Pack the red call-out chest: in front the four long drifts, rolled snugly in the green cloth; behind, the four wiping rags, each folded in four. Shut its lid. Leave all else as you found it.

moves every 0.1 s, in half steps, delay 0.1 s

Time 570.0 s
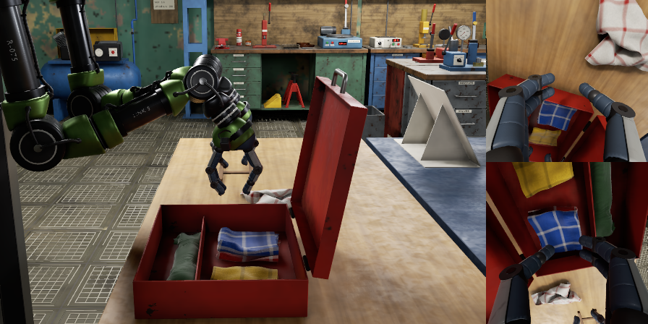C516 R493599551500600500401500512037t500472646i512526647m488527646e397568528 L492600608500600500596500527037t500527645i512473647m488474646e397568631

B500565499
B501561499
B501556500
B501550500
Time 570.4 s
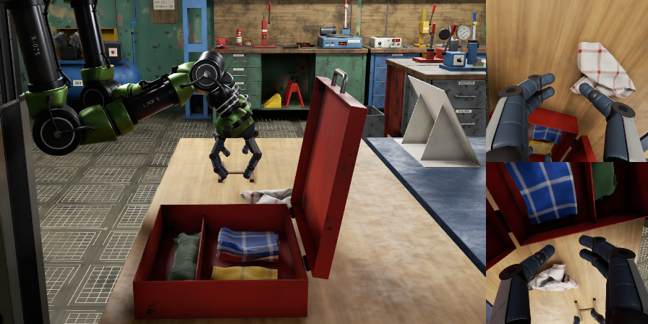C516 R493599579500600500401500513037t500472646i512526647m488527646e397568555 L493600635500600500596500527037t500527645i512473647m488474646e397568658

B500543500
B500534499
B500526500
B500516500
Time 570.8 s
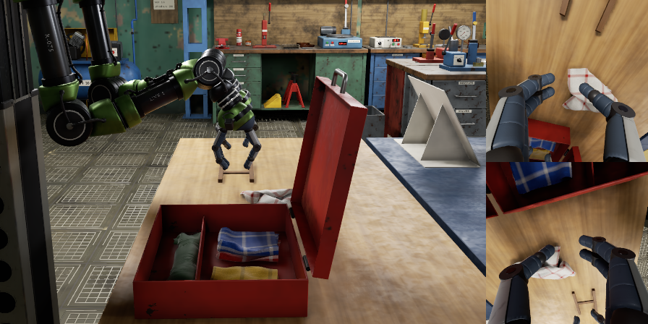C516 R494599598500600500401500513037t500472646i512526647m488527646e397568573 L493600654500600500596500527037t500527645i512473647m488474646e397568677

B500507500
R497500495
hold
hold
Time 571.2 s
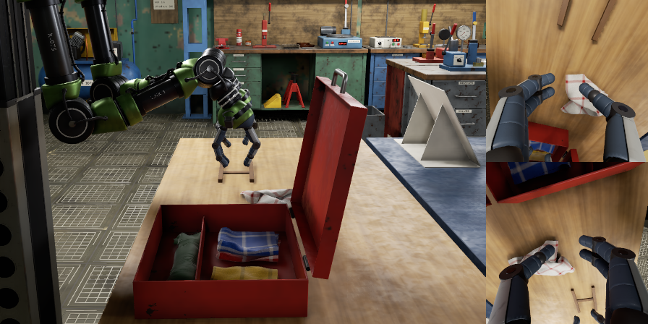C516 R493599602500600500401500513037t500472646i512526647m488527646e397568578 L493600658500600500596500527037t500527645i512473647m488474646e397568681

hold
hold
R501500502500504500500t500503500i500497500m500497500 L502508494500498500500t500497500i500504499m500503500
R506504500500508500500m500498500 L507518483500496500500t500498500i500503499m500502500
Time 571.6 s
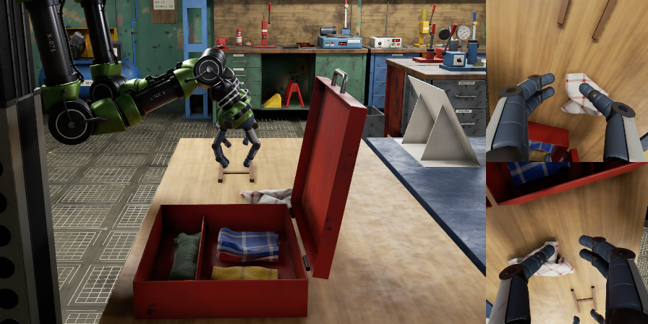C516 R493600601500600500401500513037t500472646i512526647m488527646e397568578 L493600657500600500596500527037t500527645i512473647m488474646e397568681

R512510495500512500500t500508498i500494499m500494499 L513532468500492500500t500493498i500507498m500506498
R517514492500516500500t500502500i500498500m500499500 L517546459500488500500t500498500i500501500m500501500
R519518493500520500500t500507498i500494499m500494499 L518556455500486500500t500493498i500505499m500506499
R519520493501522498500t500498501i500501501m500500501 L518560457500486500500t500499500i500500501m500501500
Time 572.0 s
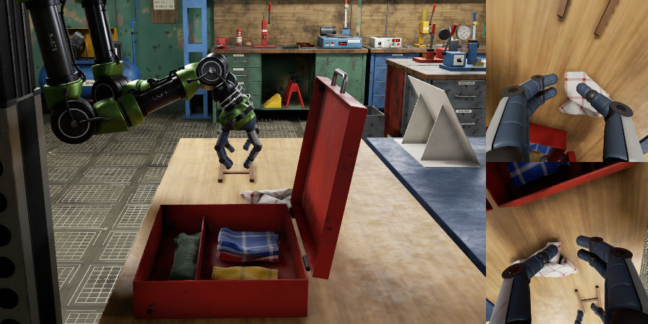C516 R495601601500600500402500518027t500478645i512522646m488523646e399568578 L495604654500600500595500530027t500522644i512478646m488478646e400568680

R516522494505520497500 L517562461498486499500t500494499i500505499m500505499
R515524492509518496500i500503500 L513564466498488499500t500504502i500498501m500497501
R515526492516516494500m500501500 L513566468499488498500m500497501
R513526489523514492500 L509568474501490498500
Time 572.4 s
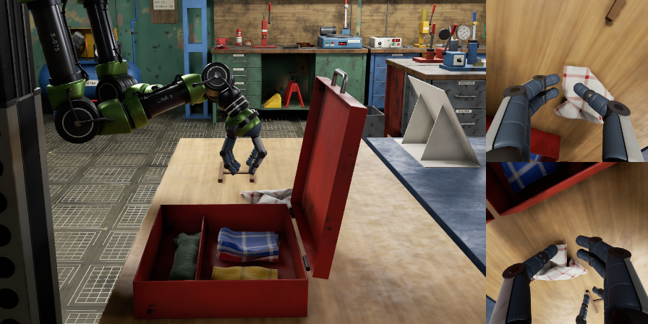C516 R498605600501600502404500529028t500477645i512522647m488522647e400568579 L498614647500600500593501538021t500519644i512481646m488480645e403567677

R511524491523512492500 L508560479500492500500
R508520492519508493500 L506548485500494500500i500499500
R504512495512506495500 L502530492
R501506498
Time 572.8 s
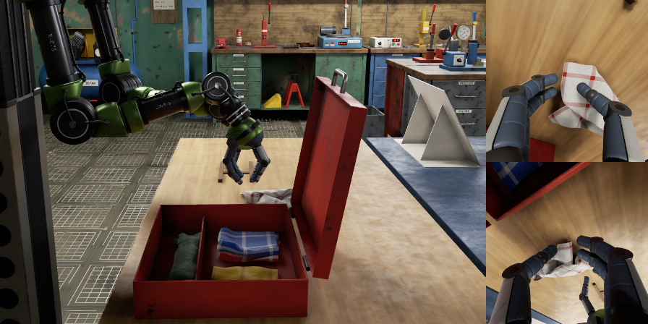C516 R501609598505599514407500536029t500476645i512523646m488523647e398568577 L500624643500600500591500542029t500524646i512478646m488477646e406566675

hold
hold
hold
L498510499
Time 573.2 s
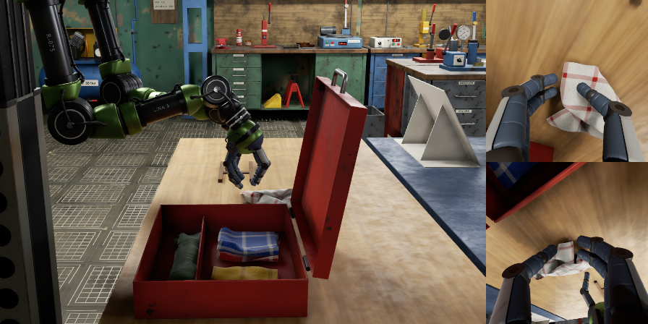C516 R501610598506598516407500537030t500476645i512523646m488523647e398568577 L500626643500600500590500543029t500524646i512477646m488477646e407566675

L498522499
L498532499
L498534499
L498524501
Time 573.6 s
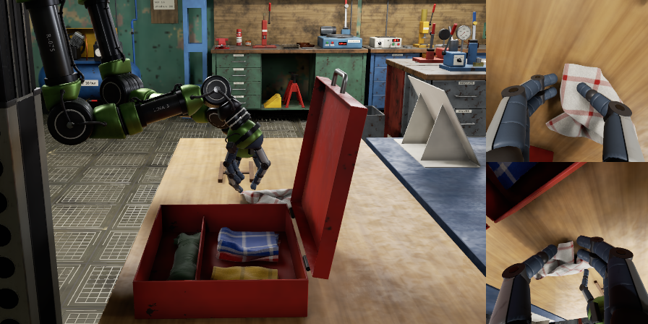C516 R501610598506599516407500537030t500476645i512523646m488523647e398568577 L500630643500600500590500543029t500524646i512477646m488477646e407566674

hold
hold
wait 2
L500500500
L500504500
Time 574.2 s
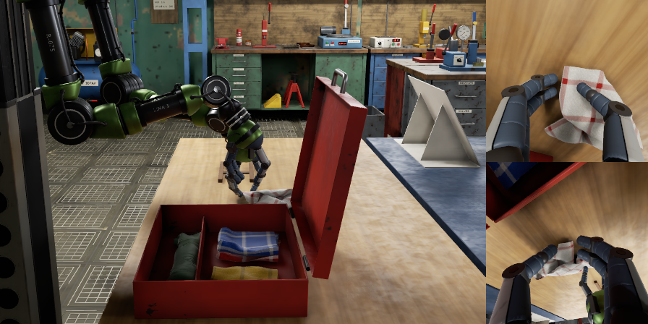C516 R501610598506599516407500537030t500476645i512523646m488523647e398568577 L500633643500600500590500543029t500524646i512477646m488477646e407566674

L500506500
L498508499
L498510499
L498510499
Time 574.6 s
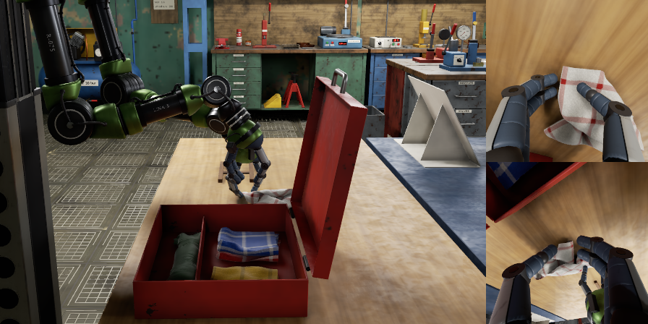C516 R501610598506599516407500537030t500476645i512523646m488523647e398568577 L500633643500600500590500543029t500524646i512477646m488477646e407566674

L498510499
hold
L498504501
hold
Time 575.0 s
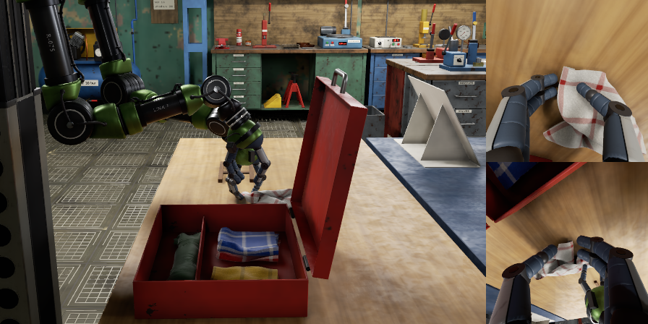C516 R501610598506599516407500537030t500476645i512523646m488523647e398568577 L500635643500600500590500543029t500524645i512477646m488477646e408566674

hold
Lt500495500i500505500m500504500
hold
Lm500505500
Lt500495500i500505500m500505500
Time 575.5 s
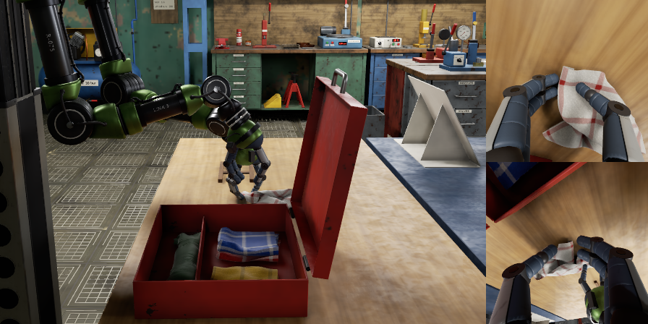C516 R501610598506599516407500537030t500476645i512523646m488523647e398568577 L500635643500600500590500543024t500521646i512480646m488480646e408566674

Lt500495500i500505500
Lt500495500i500505500m500505500
Lt500495500i500505500m500505500
Lt500495500i500505500m500505500
